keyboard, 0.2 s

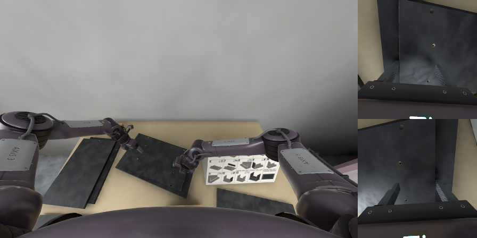R 16 759 240, -19 97 14, 91 23 -33, 84. L -289 755 358, 26 97 -3, 90 -25 -35, 84. Base. Head 0 50. Camera 1572, 0 77 64, 100 0 0

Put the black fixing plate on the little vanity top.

R> x4 L> x4
